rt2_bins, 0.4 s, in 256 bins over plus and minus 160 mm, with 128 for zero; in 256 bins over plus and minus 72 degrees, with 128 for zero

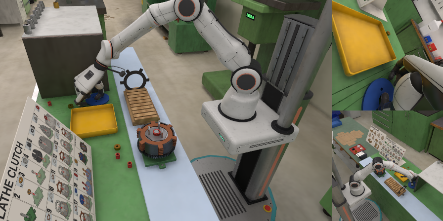R 691 -327 833, 7 -28 -96, 87 48 -7, 28, tips 24 32 155, 23 101 156, 9 61 106, -14 57 94, -31 55 85. Base. Camera 642 705 1498, -26 -77 -59, -95 30 4

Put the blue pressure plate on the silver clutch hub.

0 128 127 128 128 128 128 217 128 131 128 129 121 128 128 128 128 128 128 128 128 128 128 128 128 128
